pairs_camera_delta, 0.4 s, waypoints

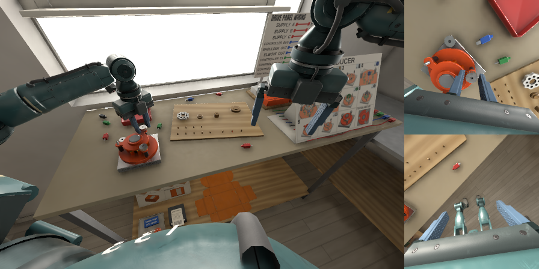R 181 -24 333, 0 73 68, 97 18 -19, 110. L -218 -28 537, 0 73 69, 63 -53 56, 32. Base. Camera 429, 0 -73 -68

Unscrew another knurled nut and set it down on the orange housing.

R: position x=+0 y=+0 z=+0 | L: position x=+0 y=+0 z=+0 rotation rx=+0.4 ry=+37.0 rz=+34.8 | base forward=+0 left=+0 turn_left=+0.1
